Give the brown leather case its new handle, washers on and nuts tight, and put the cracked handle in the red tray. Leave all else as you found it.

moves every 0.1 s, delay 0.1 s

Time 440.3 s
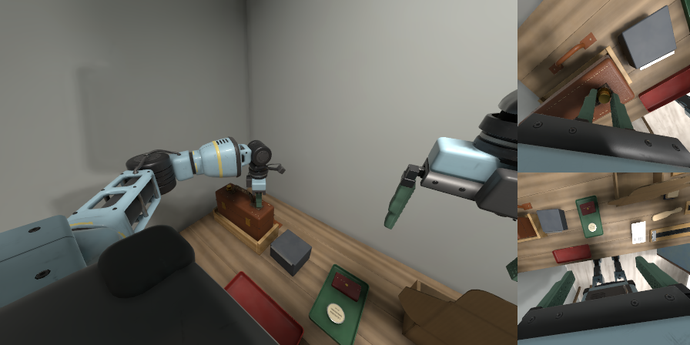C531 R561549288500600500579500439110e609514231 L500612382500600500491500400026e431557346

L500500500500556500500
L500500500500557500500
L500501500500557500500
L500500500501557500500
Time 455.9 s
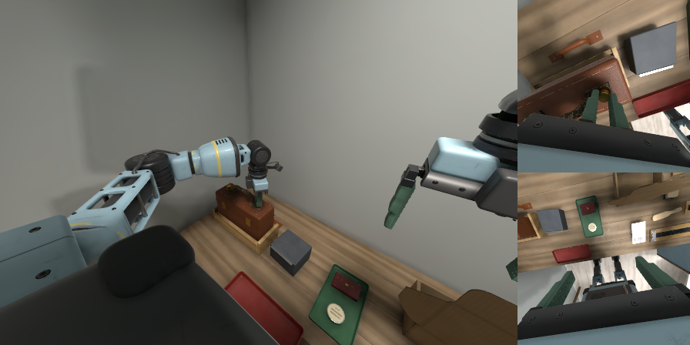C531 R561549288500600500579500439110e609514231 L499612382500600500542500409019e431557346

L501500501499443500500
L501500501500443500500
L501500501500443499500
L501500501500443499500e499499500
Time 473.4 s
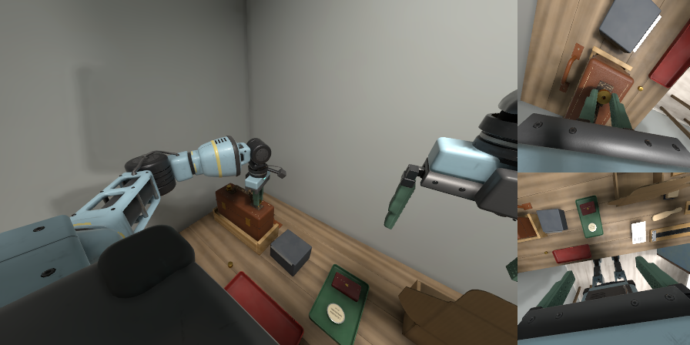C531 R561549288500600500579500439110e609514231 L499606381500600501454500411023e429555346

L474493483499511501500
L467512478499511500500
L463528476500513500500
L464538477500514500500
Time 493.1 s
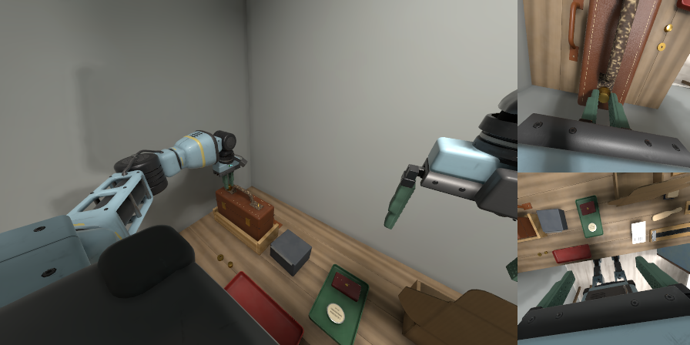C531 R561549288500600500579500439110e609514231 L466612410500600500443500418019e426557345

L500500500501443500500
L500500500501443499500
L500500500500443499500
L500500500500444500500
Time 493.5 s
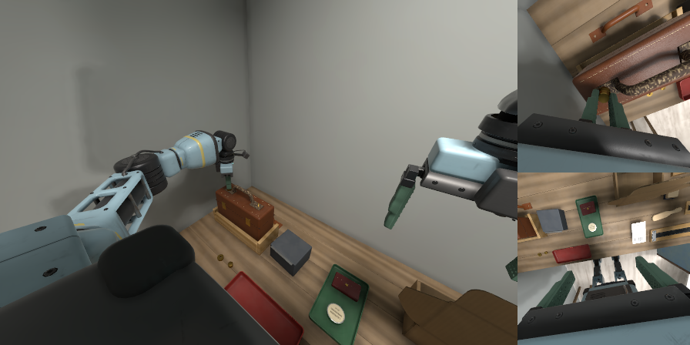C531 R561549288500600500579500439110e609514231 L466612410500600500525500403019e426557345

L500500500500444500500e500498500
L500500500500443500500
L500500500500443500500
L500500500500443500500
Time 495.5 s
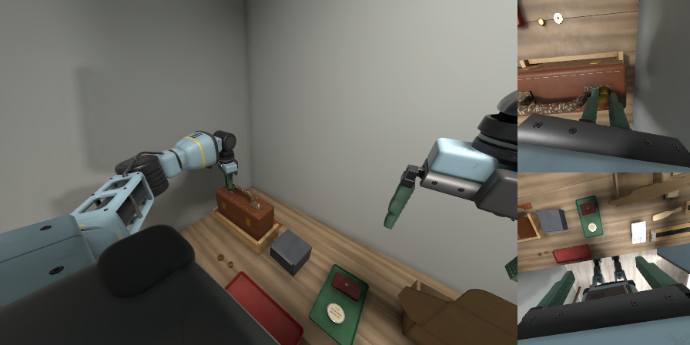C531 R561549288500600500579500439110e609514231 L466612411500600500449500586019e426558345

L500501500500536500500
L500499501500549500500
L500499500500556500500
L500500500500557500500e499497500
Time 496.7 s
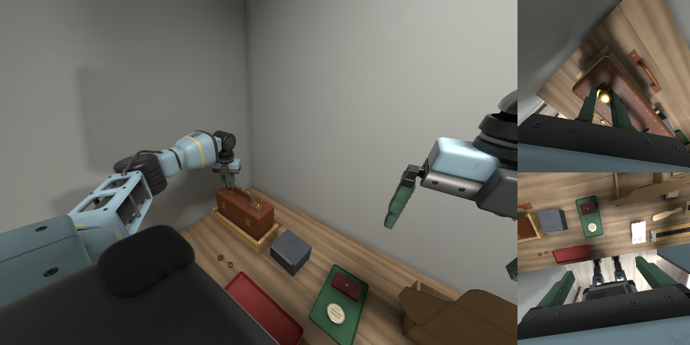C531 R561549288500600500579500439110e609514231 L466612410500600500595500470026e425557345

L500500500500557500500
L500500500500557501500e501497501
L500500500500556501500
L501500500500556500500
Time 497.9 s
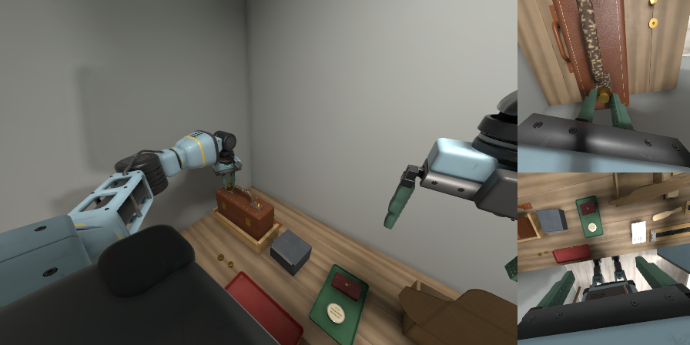C531 R561549288500600500579500439110e609514231 L466612411500600500404500473026e426557345

L500500500500555500500
L500500500500538500500
L500499500500515500500
L500500500500503500500
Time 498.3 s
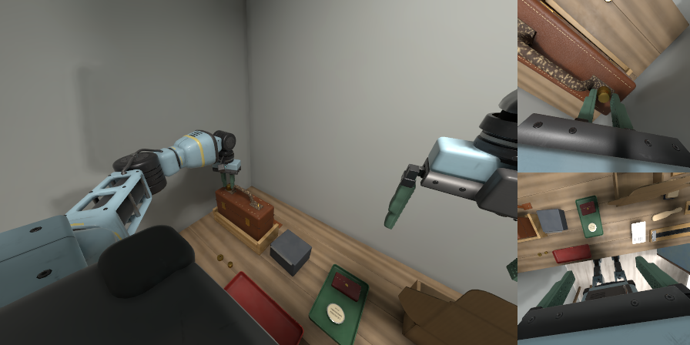C531 R561549288500600500579500439110e609514231 L466612410500600500404500527026e425556345

hold
L500500500500499500474
L500500500500492500500
L500500500500483500500
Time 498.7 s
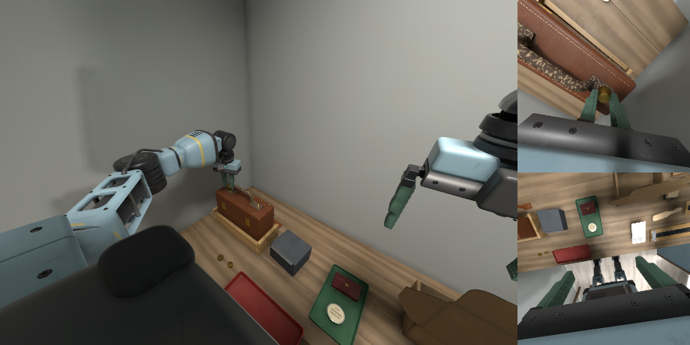C531 R561549288500600500579500439110e609514231 L466612410500600500403500523019e425556345

L500500500500468500500
L500500500500453500500
L500500500500445500500e500498500
L500500500500444500500
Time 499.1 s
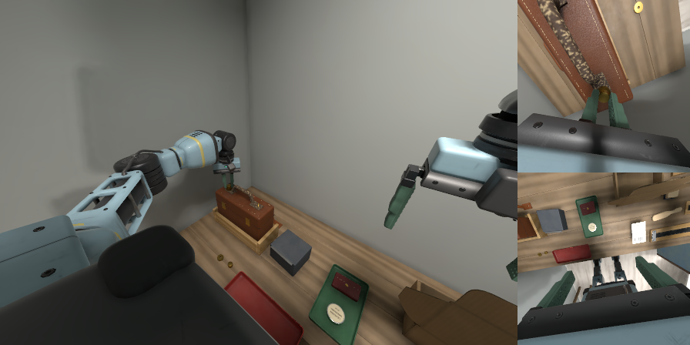C531 R561549288500600500579500439110e609514231 L466612410500600500408500461019e426556345

L500500500500443500500
L500500500501443500500
L500500500501444500500
L500500500500444499500e500498500
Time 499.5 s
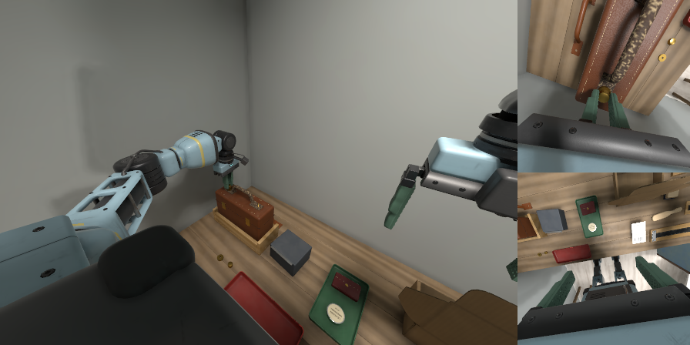C531 R561549288500600500579500439110e609514231 L466612410499600500459500409019e425557345

L500500500500443499500
L500500500501443500500
L500500500500443500500
L500500501500443500500
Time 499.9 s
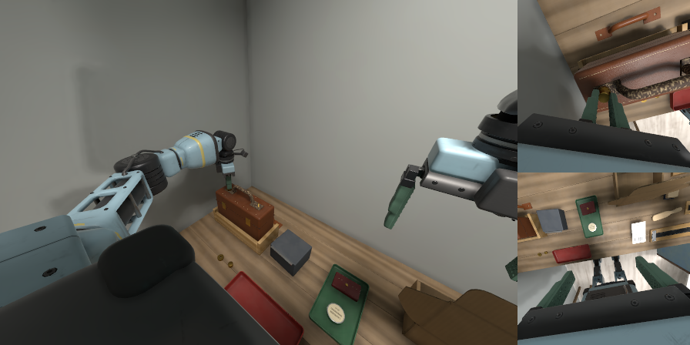C531 R561549288500600500579500439110e609514231 L466612410500600500551500414019e426557345

L500500501500443500500e500499500
L500500501501443500500
L500500501501443500500
L500500501500443499500
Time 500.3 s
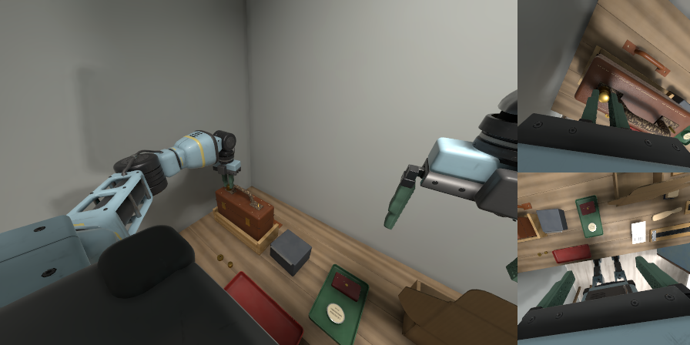C531 R561549288500600500579500439110e609514231 L466611410500600500596500472019e426557345

L500500501500444500500
L500500501501443500500e500498500
L500500501501443500500
L500500501500443500500
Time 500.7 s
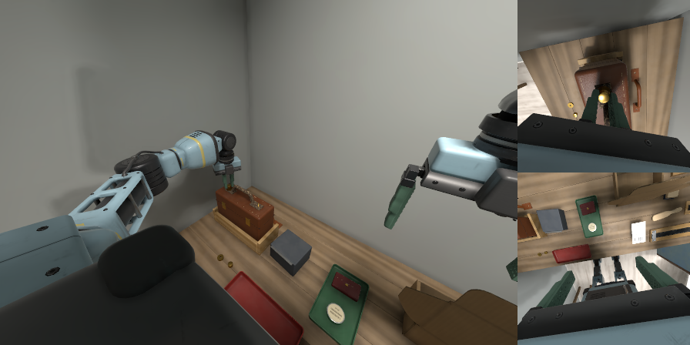C531 R561549288500600500579500439110e609514231 L466612411500600500578500562019e426558345

L500500501501443500500
L500500501501443500500
L499500500500443499500e498498500
L499500500501444499500
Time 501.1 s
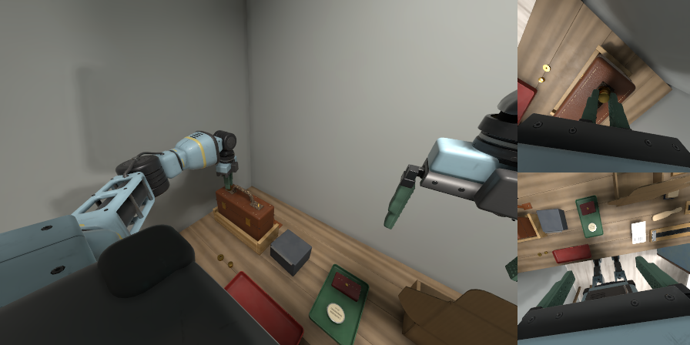C531 R561549288500600500579500439110e609514231 L466612411500600500504500600019e426558345

L499500500501444500500
L500500500500458500500
L500500500500481500500
hold
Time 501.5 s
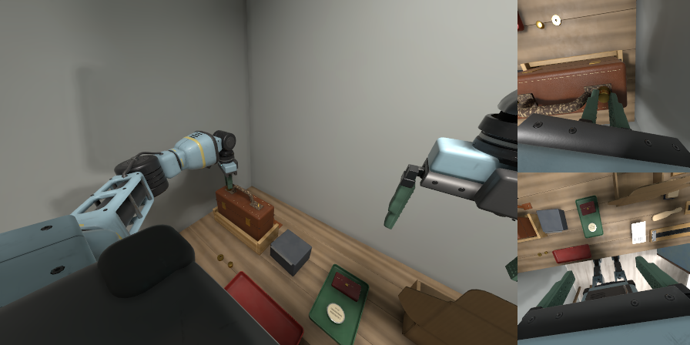C531 R561549288500600500579500439110e609514231 L466612411500600500449500586019e426558345

hold
L499500500500509500510
L499500500500520500507
L500500500500535501500
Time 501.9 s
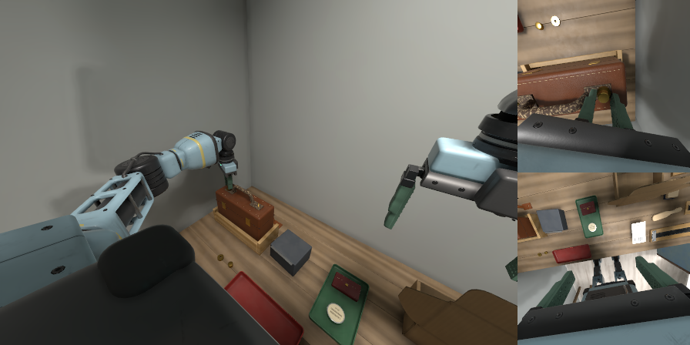C531 R561549288500600500579500439110e609514231 L466612411500600500456500590029e426558345

L501500500500549501500
L501500500500556500500e500496500
L500500500500557500500
L499499500500556500500
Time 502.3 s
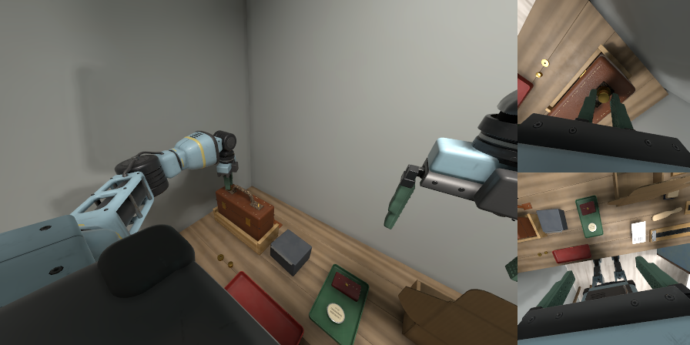C531 R561549288500600500579500439110e609514231 L466611411500600501537499593026e426558345

L500501500499557500500
L500500500500557500500
L500500500500556500500e499497501
L500500500500557501500
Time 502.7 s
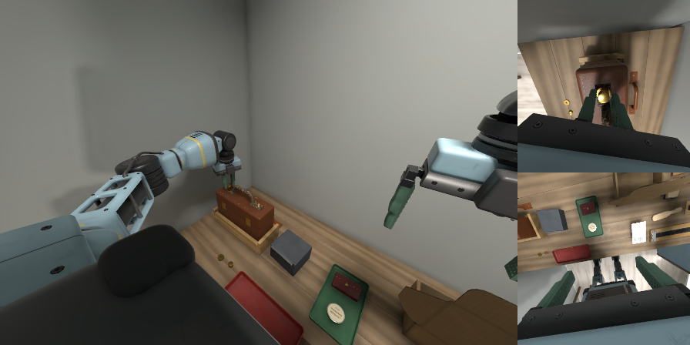C531 R561549288500600500579500439110e609514231 L466612411500600500595500533026e426558345

L500500500500556501500
L501499500500557500500
L500500500500557500500
L500500500500556500500e500497500
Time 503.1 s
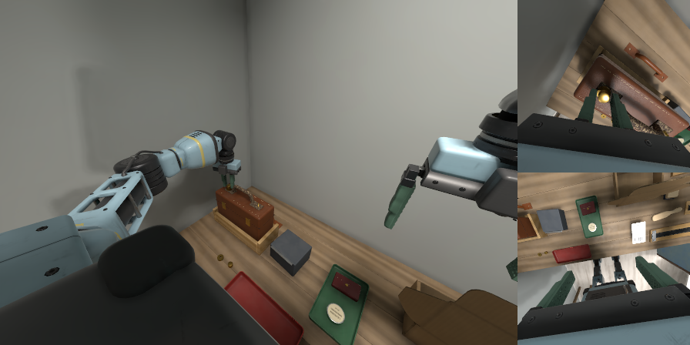C531 R561549288500600500579500439110e609514231 L466611410500600500591500460026e426557345

L500500500500556500500
L500499500500557500500
L500501500500557501500
L500500501500557501500
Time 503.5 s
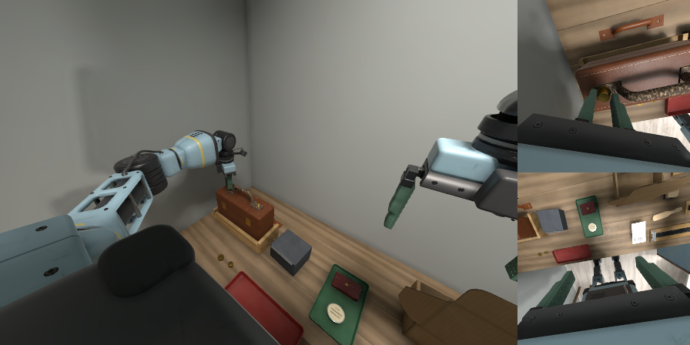C531 R561549288500600500579500439110e609514231 L466612411500600500519500402026e426557345

L500500500500556500500e500497501
L500500500500551500500
L500499500500531500500
hold
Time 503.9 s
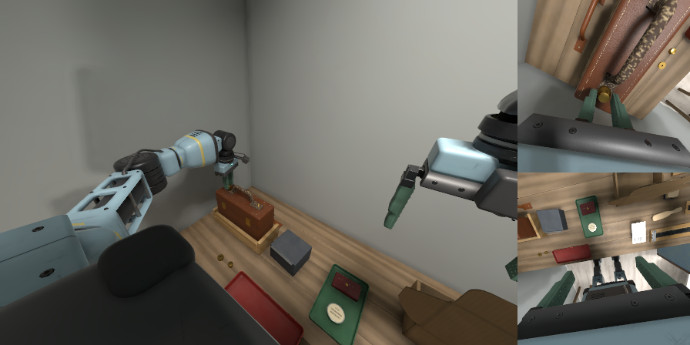C531 R561549288500600500579500439110e609514231 L466611411500600500453500412026e426556345

hold
L500501500500498500474
L500501500500491500500
L500500500500481500500
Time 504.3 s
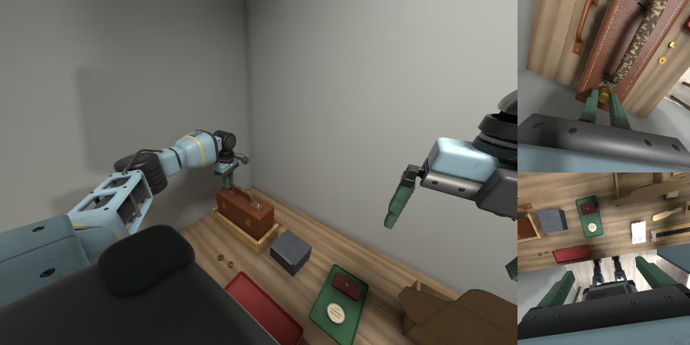C531 R561549288500600500579500439110e609514231 L466612411500600500457500410019e426557345

L500500500500465500500
L500500500500451500500
L500500500500444500500e499499500
L500500500500443500500
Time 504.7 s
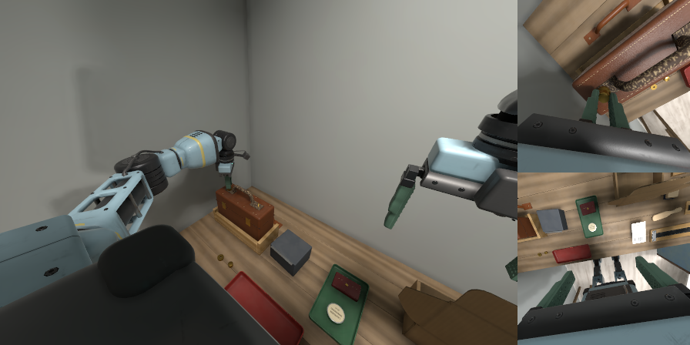C531 R561549288500600500579500439110e609514231 L466611411500600500510500401019e426557345

L500500500500443500500
L500500500500443500500
L500500500501443500500
L500500500501443500500e499498499
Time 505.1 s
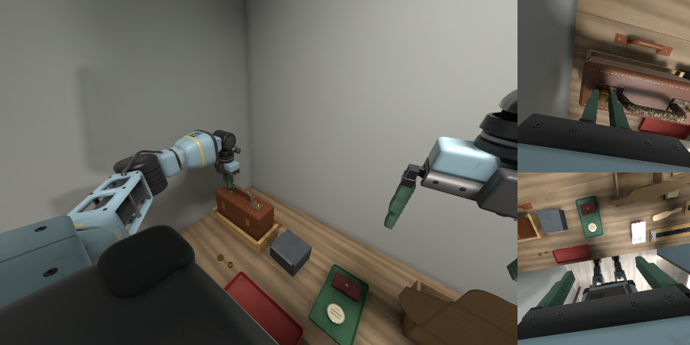C531 R561549288500600500579500439110e609514231 L466611410500600500588500452019e425558345

L500500500500443500500
L500500500500443500500
L500500500500443500500
L500500500500443499500
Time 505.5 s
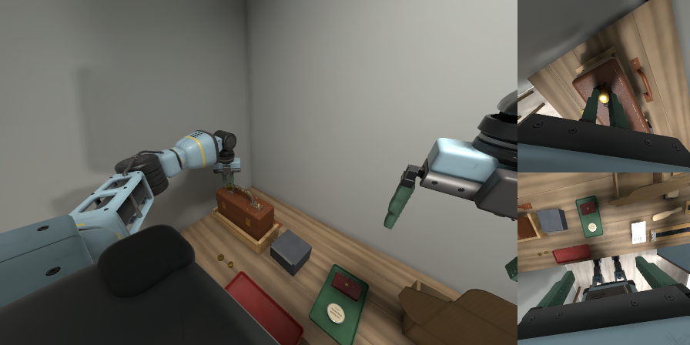C531 R561549288500600500579500439110e609514231 L466611411500600500594500534019e426558345

L500500500500444500500e499498499
L500499500500444500500
L500498500501443500500
L500497500501443500500
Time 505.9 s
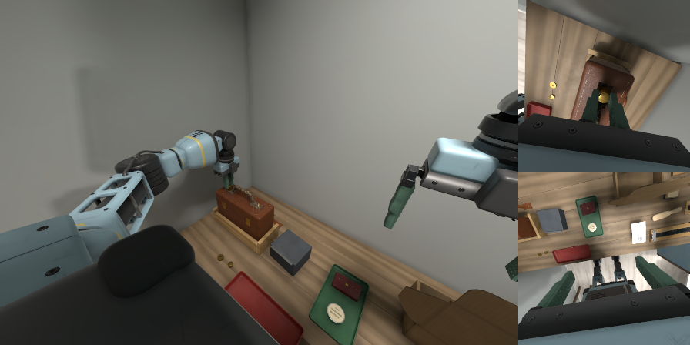C531 R561549288500600500579500439110e609514231 L466611410499600500536500593019e426558345

L500496500501443499500
L500498500500443499500e499498500
L500500500500449500500
L500500500500469500500
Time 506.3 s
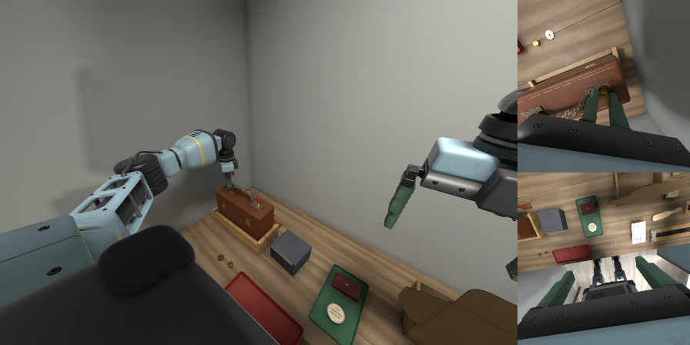C531 R561549288500600500579500439110e609514231 L466610410500600500456500590019e426557345

hold
hold
hold
L499488500500502500500
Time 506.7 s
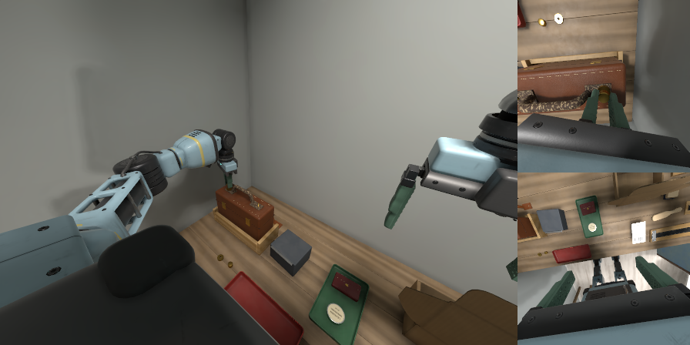C531 R561549288500600500579500439110e609514231 L466610410500600500448500585019e425558345

L497475498500505500500
L490471489500509500500
L480479479500512500500
L469499471500515500500
